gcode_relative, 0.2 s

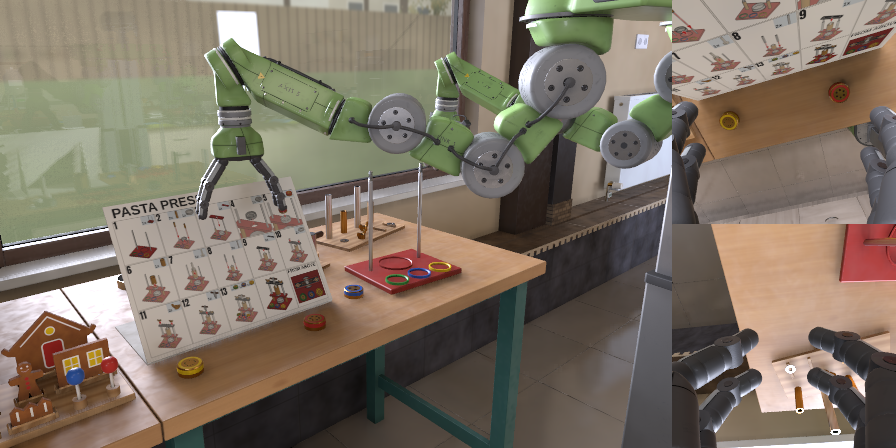R 638 -42 242, 11 0 -99, -5 100 0, 38, tips 18 -27 147, 18 27 147, -18 27 147, -18 -27 147. L 435 622 261, 0 0 -100, -17 -99 0, 126, tips 18 74 147, 18 -74 147, -18 -74 147, -18 74 147. Base. Camera -495 958 509, 83 -48 -28, -51 -86 -2

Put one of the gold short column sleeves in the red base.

T1 G91 G1 X0.0 Y0.0 Z0.0 A0.0 B0.0 C0.0 S37.8
M100 (base) 42.8 25.9 2.5
